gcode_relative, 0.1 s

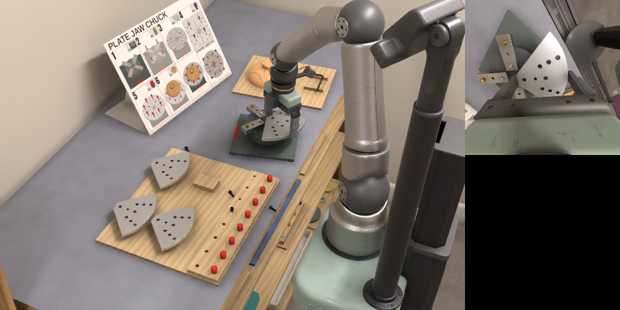R 344 -263 98, 0 0 -100, -86 51 0, 102. Base. Camera -130 1112 1205, 32 -70 -65, -91 -42 0

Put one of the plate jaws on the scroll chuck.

G91 G1 X0.0 Y0.5 Z-3.7 A0.0 B0.0 C0.0 S92.0
